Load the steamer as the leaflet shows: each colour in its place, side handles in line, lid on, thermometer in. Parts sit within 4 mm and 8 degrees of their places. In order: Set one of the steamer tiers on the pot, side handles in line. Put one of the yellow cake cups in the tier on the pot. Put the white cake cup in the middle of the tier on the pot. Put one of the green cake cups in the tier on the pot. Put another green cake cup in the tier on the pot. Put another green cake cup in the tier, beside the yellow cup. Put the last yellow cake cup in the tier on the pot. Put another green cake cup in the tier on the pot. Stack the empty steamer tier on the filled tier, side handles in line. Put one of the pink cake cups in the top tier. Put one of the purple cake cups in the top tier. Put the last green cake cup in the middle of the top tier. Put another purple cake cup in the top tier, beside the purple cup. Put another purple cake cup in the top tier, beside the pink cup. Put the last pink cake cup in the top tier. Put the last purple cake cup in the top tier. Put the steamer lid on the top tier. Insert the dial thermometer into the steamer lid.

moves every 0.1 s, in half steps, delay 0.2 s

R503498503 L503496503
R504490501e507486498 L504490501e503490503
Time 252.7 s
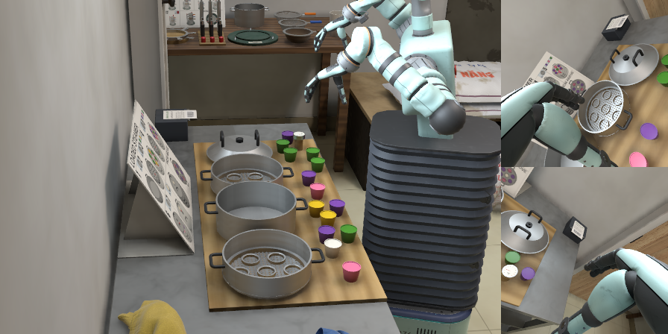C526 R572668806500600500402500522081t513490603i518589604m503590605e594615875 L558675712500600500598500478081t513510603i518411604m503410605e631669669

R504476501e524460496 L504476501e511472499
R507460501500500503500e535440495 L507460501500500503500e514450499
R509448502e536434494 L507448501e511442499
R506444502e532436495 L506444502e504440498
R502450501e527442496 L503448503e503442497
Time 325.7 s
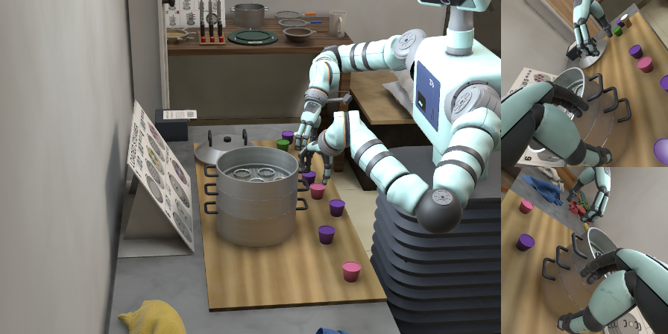C526 R548704694493599490460488409057t512505604i518574605m504574605e574671792 L549701641496600506559507420057t513496604i518427605m503426605e601677559

R531588528512472492500 L525596505494488495500e533564520
R520588517511474493500 L513596503494492498500e535564524
R511572509508484496500 L507578501496496499500e529548521
R505550504 L503554500
R503526500 L503528500
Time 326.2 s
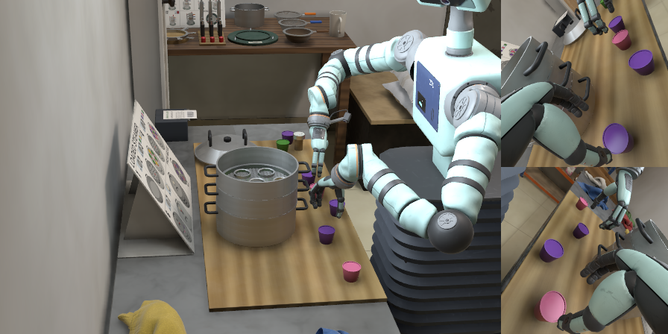C526 R555726702500600499482499402057t512505604i518574605m504574605e580677794 L555726642500600500567500426057t513496604i518427605m503426605e610692564

R503506500
L502498501
hold
hold
hold
R501496498 L501496498
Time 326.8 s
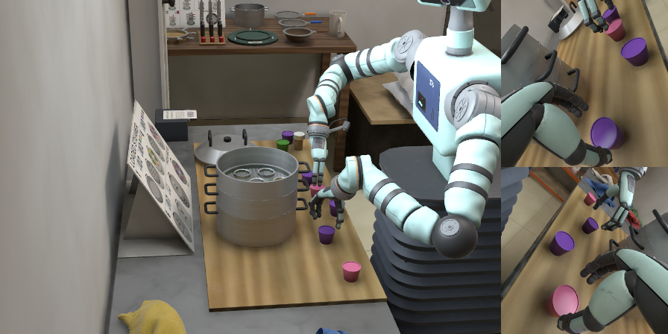C526 R555730702500600500482500402057t512505604i518574605m504574605e581679794 L555730642500600499567500426057t513496604i518427605m503426605e612694565

hold
R501498498 L501498498
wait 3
R502516501
R500536503
R500536503
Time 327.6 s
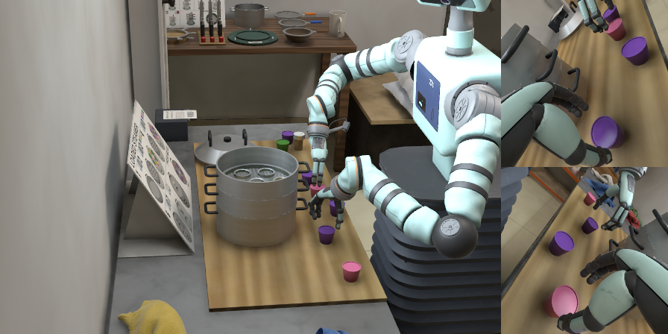C526 R555730701500600500482500402057t512505604i518574605m504574605e581680793 L555730642500600499567500426057t513496604i518427605m503426605e612694564

R502526501
R503514500
hold
hold
hold
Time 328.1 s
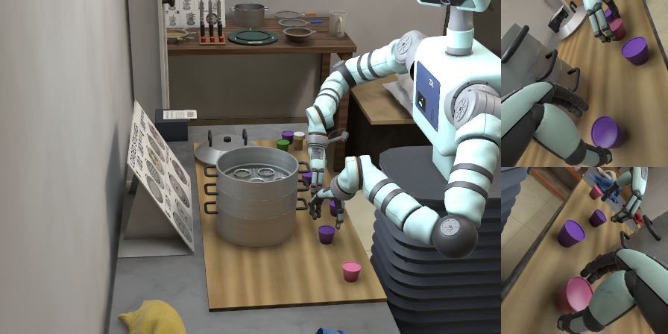C526 R555738701500600500482500402057t512505604i518574605m504574605e583684792 L555730642500600499567500426057t513496604i518427605m503426605e612694564

R500498500502498501500t500506500i500493500m500495500
R500500500
Rt500506500m500495500
Rt500505500i500495500m500495500
Rt500504500i500495500m500495500
Rt500504500m500495500
